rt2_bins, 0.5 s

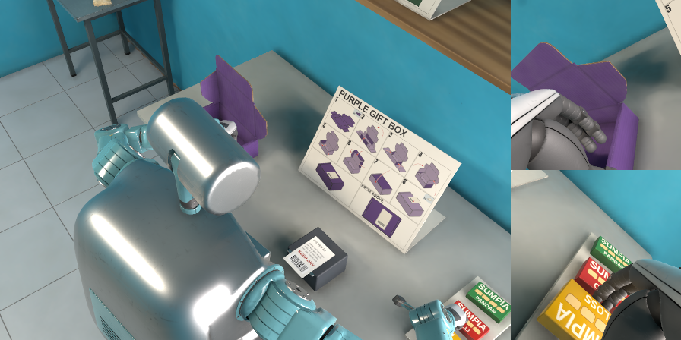R 444 -418 842, 0 0 -100, 97 -24 0, 50, tips 15 15 124, 21 80 125, 4 80 125. L 424 305 964, 10 6 -99, -84 -53 -11, 30, tips 15 -24 125, 21 -69 126, 4 -70 125. Base. Camera -286 -540 2091, 47 48 -74, 71 -70 -1

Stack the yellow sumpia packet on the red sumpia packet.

0 146 103 148 128 128 134 163 128 128 128 128 128 128 128 128 128 128 128 128 128 128 128 175 128 128 128 128 128 128 128 128 128 128 128 128
